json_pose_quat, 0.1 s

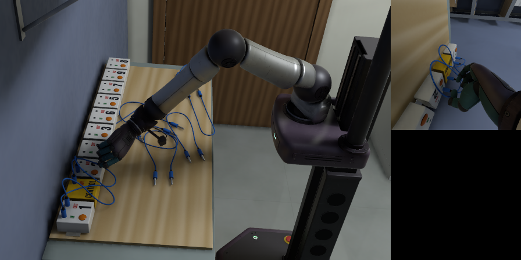R 692 150 106, 83 3 -56, 0 100 5, 12, tips 18 28 106, 17 65 108, 6 43 74, -10 40 66, -21 39 60. Base. Camera 439 1262 1111, -2 -79 -61, -100 -3 7
{"arm": {"position": [0.692, 0.150, 0.106], "rotation": [0.466, 0.012, 0.884, 0.021], "gripper": 0.012, "thumb": [0.018, 0.028, 0.106], "index": [0.017, 0.065, 0.108], "middle": [0.006, 0.043, 0.074], "ring": [-0.010, 0.040, 0.066], "little": [-0.021, 0.039, 0.060]}, "base": [0.000, 0.000, 0.000]}

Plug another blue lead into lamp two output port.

{"arm": {"position": [0.655, 0.142, 0.116], "rotation": [0.373, 0.117, 0.920, -0.028], "gripper": 0.011, "index": [0.018, 0.066, 0.108]}}
